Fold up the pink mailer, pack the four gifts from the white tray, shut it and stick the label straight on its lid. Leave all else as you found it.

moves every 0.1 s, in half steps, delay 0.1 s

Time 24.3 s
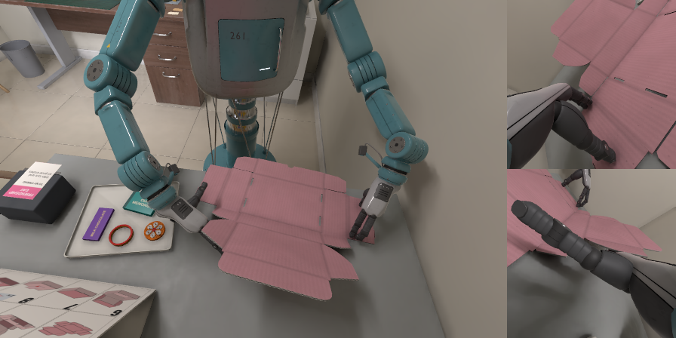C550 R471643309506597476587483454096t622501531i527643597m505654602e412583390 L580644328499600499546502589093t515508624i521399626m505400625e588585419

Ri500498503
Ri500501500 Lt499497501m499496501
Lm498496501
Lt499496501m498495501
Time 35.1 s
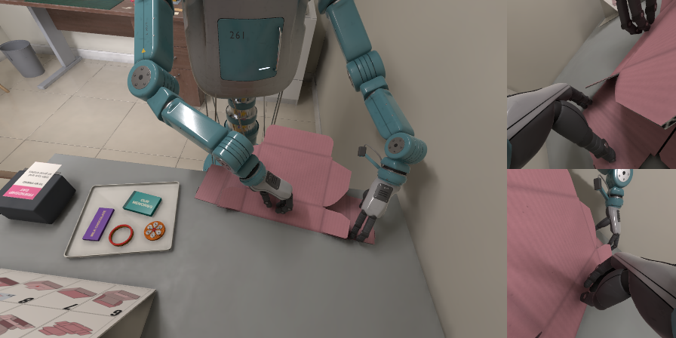C550 R521638334502600499597497476009t515534624i521558624m504559625e442582383 L581644327500600497546502589093t515507624i521399626m504399625e588584418

Ri503524504 Lt502493501
R499540510
hold
Lt502493502
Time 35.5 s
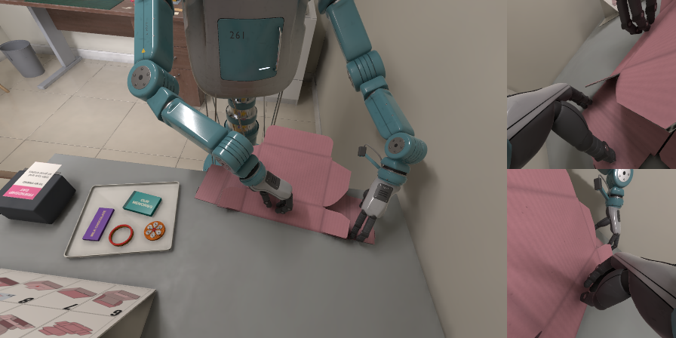C550 R520638334503600499597497476010t515534624i521559624m504559625e442582383 L581644327500600497546502589094t515508624i521399626m504399625e588584418

hold
Ri502523505
hold
Lt502493502
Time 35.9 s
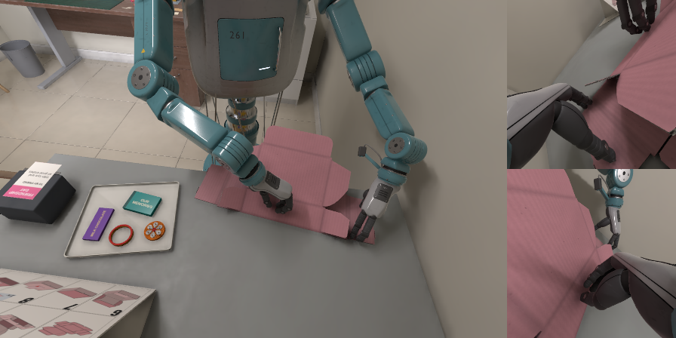C550 R520638334503600499597497476009t515534624i521558626m504559625e442582383 L581644327500600497546502589094t515507624i521399626m504399625e588584418

Ri503524502
hold
Ri503525501
Ri503526500
